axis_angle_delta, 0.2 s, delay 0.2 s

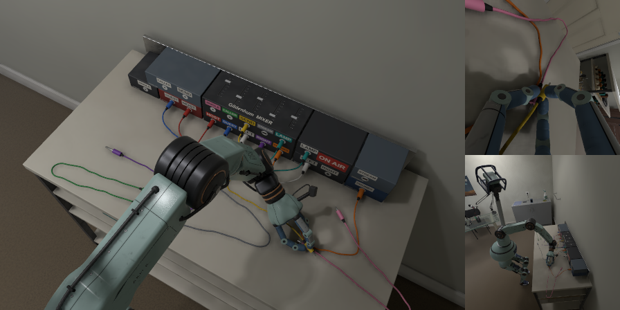R 467 -281 21, -29 -80 -53, -90 5 43, 9, tips 0 -13 146, 11 6 145, -10 7 146. Base. Camera 63 -262 1046, 46 24 -86, 48 -88 2

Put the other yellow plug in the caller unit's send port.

position: 0.1 0.3 0.6; rotation: 0.97 0.24 0.00 0.1; gripper: 0.0; thumb: 0.0 0.3 -0.1; index: -0.5 -0.3 -0.2; middle: 0.5 -0.4 -0.3
base: 0.0 0.0 0.0
